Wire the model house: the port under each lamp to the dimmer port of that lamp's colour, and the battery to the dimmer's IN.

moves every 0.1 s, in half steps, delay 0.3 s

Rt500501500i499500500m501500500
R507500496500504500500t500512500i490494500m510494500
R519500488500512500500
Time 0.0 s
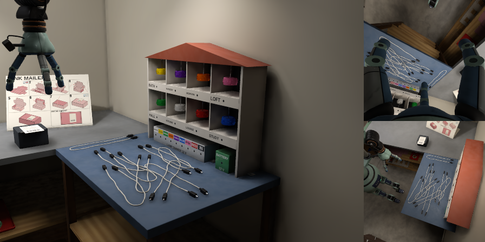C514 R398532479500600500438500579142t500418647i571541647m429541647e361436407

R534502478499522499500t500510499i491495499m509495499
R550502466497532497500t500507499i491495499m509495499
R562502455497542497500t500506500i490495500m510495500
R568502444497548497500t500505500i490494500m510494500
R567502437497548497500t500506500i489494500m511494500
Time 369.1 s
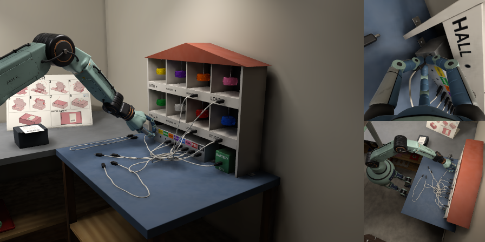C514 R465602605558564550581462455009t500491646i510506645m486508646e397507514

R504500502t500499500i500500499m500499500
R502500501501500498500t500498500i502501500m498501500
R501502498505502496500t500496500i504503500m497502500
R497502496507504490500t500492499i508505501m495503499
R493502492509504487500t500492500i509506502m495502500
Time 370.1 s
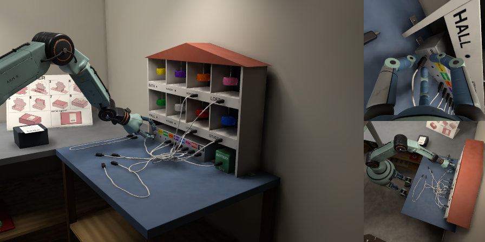C514 R463602601568551553573456448027t500481647i519511646m480511647e395506515

hold
hold
hold
hold
R503502499t500505500i496498500m504498500
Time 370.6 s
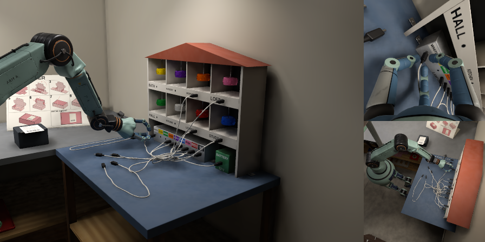C514 R460602599572541556569455444023t500481647i517510646m483510646e394507516

R505504496498500499500
R505504496t500505500i496498500m504498500
R505504496t500505500i496498500m504498500
R506504497t500505500i496498500m504498500
R505504498t500505500i496497500m504498500
R507502504t500505500i496497500m504498500
R511500508t500499500i496497500m504497500
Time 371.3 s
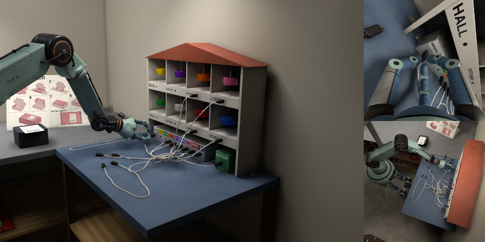C514 R461603598572541555569454444011t500488647i512507647m488507647e395508516

R513498509t500498500i496498500m500499500
R512496511t500501500m501499500
R515496515t500507498i493496496m507496496
R518496517
R520496518t500506498
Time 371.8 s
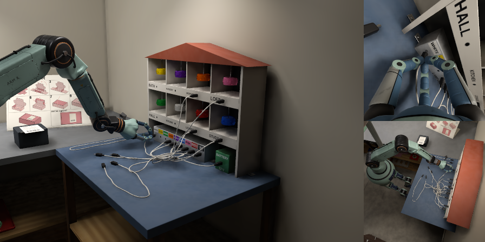C514 R463604599572541555569454444003t500490646i507504647m491505647e395509516

R523496521m508493495
hold
hold
hold
hold
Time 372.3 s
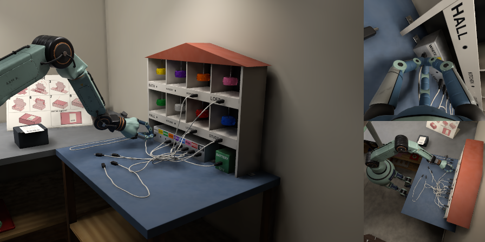C514 R463602600572542555569454444000t500493646i502502644m489508647e395509516

hold
R514504517
R509504516
R508506518
R507506520
R508504523i499498499
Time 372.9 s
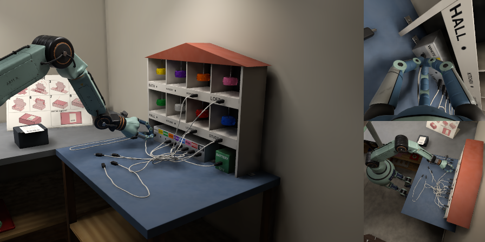C514 R463602600573542555569454444000t500492646i502502644m488508647e395509516

R509504525
R513504523m511492496
R516504520
R519504515
R518502512
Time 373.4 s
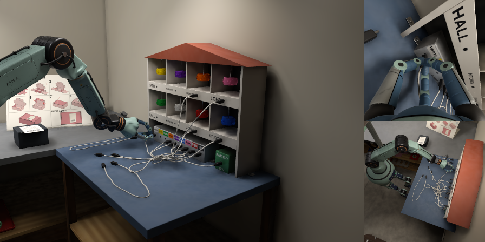C514 R463603602573542554568454444000t500493646i502502644m488508647e395510517

hold
R516504516
R517504518
R517504518
R518504517
hold
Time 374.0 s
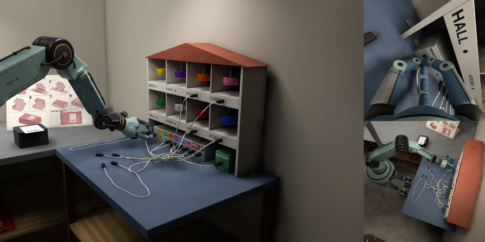C514 R463603602573542555569454444001t500492647i502501644m487507646e395510517

R521504516
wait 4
R515504510t500503498i499500499m506497498
R508502507t500501500i500501500m501500500
R504502505t500498500i502501500m498501500
R502502501t500496500i504502500m496502500
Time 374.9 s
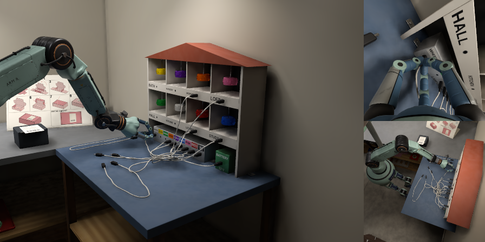C514 R463602602573542555569454444001t500491647i502501644m487506646e395510517

R500502500t500489499i511506501m492505500
R496500498t500489499i512507502m491506501
R492500493t500493500i510506503m495504501
R490500493t500499500i506504502m502500500
R493500496i503502501m504498500
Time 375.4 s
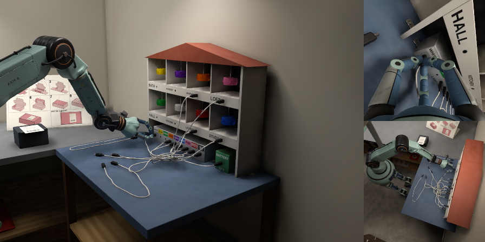C514 R463603602573541555569454444019t500481646i510506644m481510646e395509517

Rm504498500
Rt500501500
Ri501500500
hold
hold
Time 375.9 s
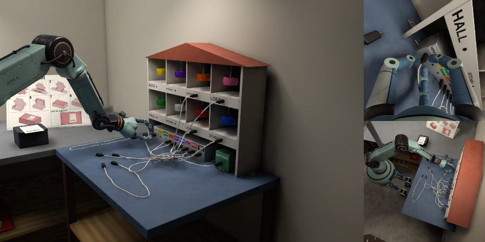C514 R461603601573541555569454444023t500480647i516509646m483510647e394508516

R492494493
R484486484
R476480478500496500500
R475476471498490499500
R482474458496474500500
R486474447493456501500
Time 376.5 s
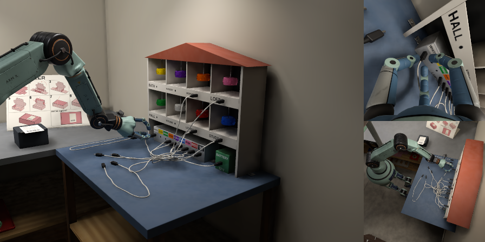C514 R457599597571541557570454446023t500480647i517509646m483510647e393504515

R489476444491448500500
R490480447491446500500
R493484453491446500500
R497486455488446501500
R499486456488446501500
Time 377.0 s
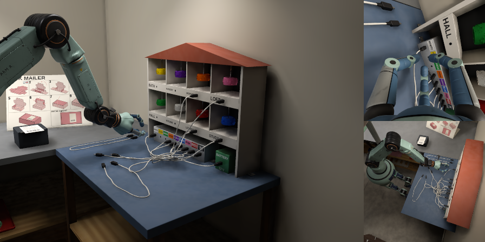C514 R453593586547544576584451477023t500481647i517509646m483510647e398491500

R499486456491444500500
R500486459491442500500
R500486459489440499500
R499486456487438500500
R498488453488438501500
